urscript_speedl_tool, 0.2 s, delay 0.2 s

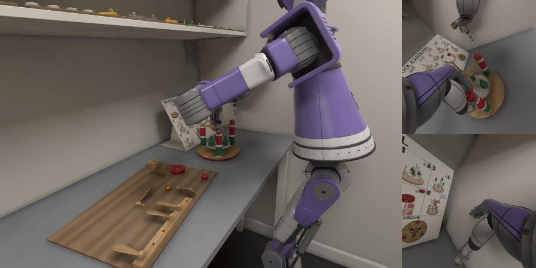R 184 329 1429, -5 91 42, -12 -42 90, 96, tips 15 -12 123, 21 106 124, 4 106 125, -13 107 122. L 69 344 1043, 3 100 0, 1 0 -100, 30, tips 15 -25 124, 24 -70 125, 6 -70 126, -10 -40 66. Base. Camera 501, -1 33 94, 100 4 0

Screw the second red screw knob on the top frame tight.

speedl(in_tool([0.000, 0.000, 0.000, 0.00, 0.00, 0.00]), a=5) # right
rq_move(0) # right
set_thumb([0.000, 0.000, 0.000]) # right
set_index([0.000, 0.000, 0.000]) # right
set_middle([0.000, 0.000, 0.000]) # right
set_ring([0.000, 0.000, 0.000]) # right
speedl(in_tool([-0.001, 0.001, -0.001, 0.02, 0.02, -1.70]), a=5) # left
rq_move(174) # left
set_thumb([0.000, 0.000, 0.000]) # left
set_index([0.000, 0.000, 0.000]) # left
set_middle([0.000, 0.000, 0.000]) # left
set_ring([0.000, 0.000, 0.000]) # left
set_base([0.000, 0.000, 0.00])
